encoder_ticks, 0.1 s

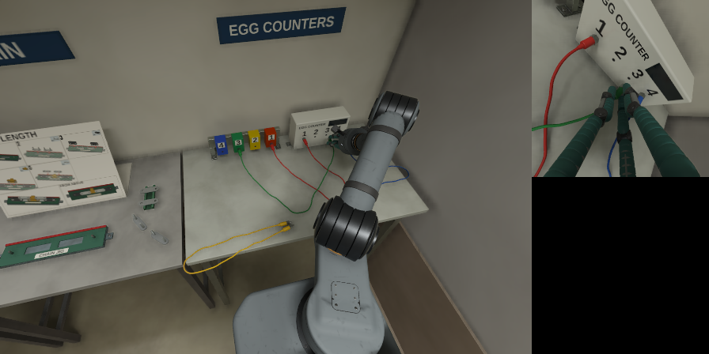R joints 22 21 62 92 99 43 -69, 729 -314 76, 77 6 -64, 64 4 77, 17. Torso joints 831. Base. Camera 14 152 809, 61 -14 -78, -23 -97 0
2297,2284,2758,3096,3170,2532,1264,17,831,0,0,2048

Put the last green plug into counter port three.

2320,2248,2774,3049,3121,2526,1318,0,831,0,0,2048
